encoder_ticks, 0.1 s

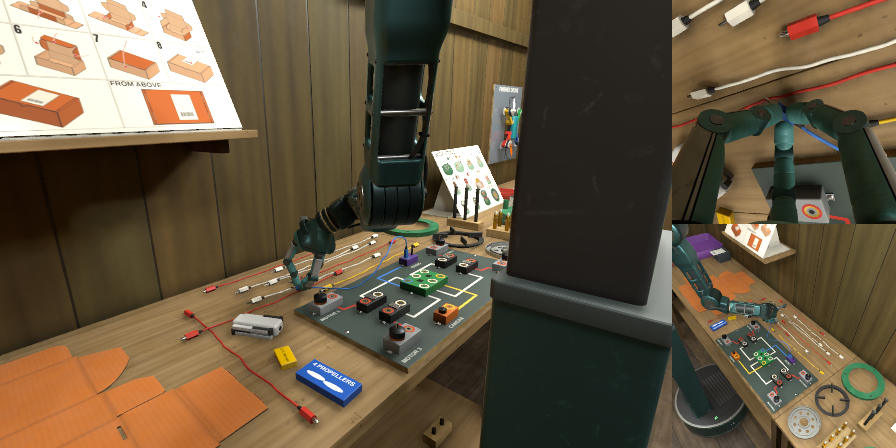R joints 42 9 74 60 -76 90, 453 -151 31, 27 19 -94, -77 -55 -33, 6, tips 0 -11 151, 10 6 151, -10 6 151. Torso joints 766. Base. Camera -155 392 396, 65 -71 -27, -75 -67 -3
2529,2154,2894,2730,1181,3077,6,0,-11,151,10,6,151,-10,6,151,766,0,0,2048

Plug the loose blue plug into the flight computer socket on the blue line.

2530,2145,2960,2719,1151,3127,0,0,-7,149,3,2,147,-4,2,147,766,0,0,2048
